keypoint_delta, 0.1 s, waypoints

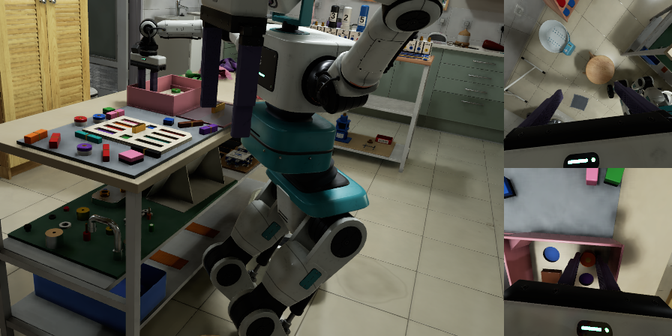R -347 469 1707, 0 100 0, -89 0 46, 38. L -22 184 638, 0 100 0, -38 0 92, 128. Base. Camera 508, 4 38 92, 99 -10 0

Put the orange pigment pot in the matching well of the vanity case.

R500500500506500497494500504 B500500500
